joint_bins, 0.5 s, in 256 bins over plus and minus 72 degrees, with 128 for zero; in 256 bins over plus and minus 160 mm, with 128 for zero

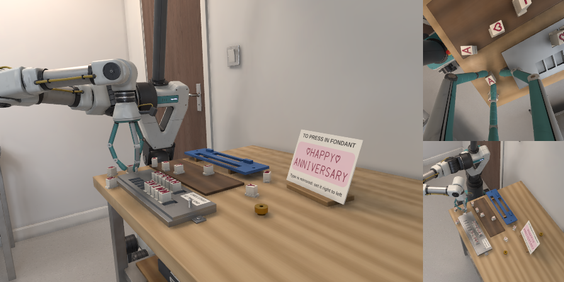R joints 136 73 -105 132 -76 94 -65, 397 -245 26, 0 0 -100, 55 -84 0, 32, tips 0 -22 200, 20 12 199, -19 11 200. Torso joints 145. Camera 1302 -502 268, -84 52 -19, 53 85 -4

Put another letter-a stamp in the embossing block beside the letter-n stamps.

130 127 129 126 131 130 127 1 128 138 125 118 122 124 139 122 124 131
